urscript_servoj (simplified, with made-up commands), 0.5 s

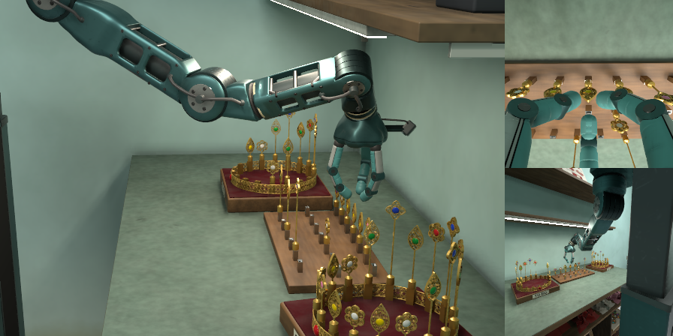R joints 22 54 56 40 -100 108, 629 -149 121, 1 0 -100, -50 -87 0, 21, tips 0 -19 152, 16 9 153, -17 10 152. Torso joints 679. Base. Camera 305 -1393 534, 10 95 -28, 100 -9 1
servoj([0.3895, 0.9340, 0.9705, 0.7054, -1.7371, 1.8831])
rq_move(219)
set_thumb([0.000, -0.019, 0.152])
set_index([0.016, 0.009, 0.153])
set_middle([-0.017, 0.010, 0.152])
set_torso([0.679])
set_base([0.000, 0.000, 0.0000])

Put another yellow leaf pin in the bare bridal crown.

servoj([0.3889, 0.9080, 0.8781, 0.6986, -1.6523, 1.8121])
rq_move(241)
set_thumb([0.000, -0.011, 0.152])
set_index([0.009, 0.005, 0.153])
set_middle([-0.011, 0.007, 0.152])
set_base([0.000, 0.000, -0.0004])
